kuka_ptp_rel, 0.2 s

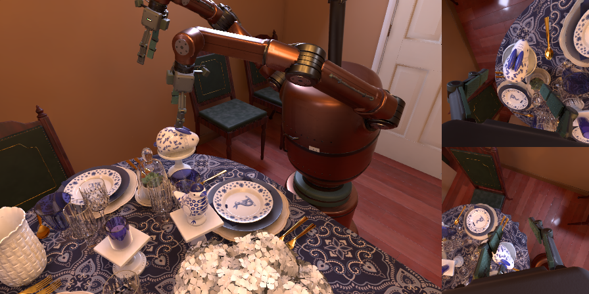R joints 158 76 -117 79 104 -103 -106, 659 -481 446, 25 -33 -91, -79 -61 0, 70. L joints 141 11 -93 42 134 -80 36, 684 -244 287, 10 -30 -95, 42 88 -23, 128. Torso joints 190. Camera 1120 580 723, -51 -67 -54, -78 63 -3

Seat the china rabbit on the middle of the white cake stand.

END
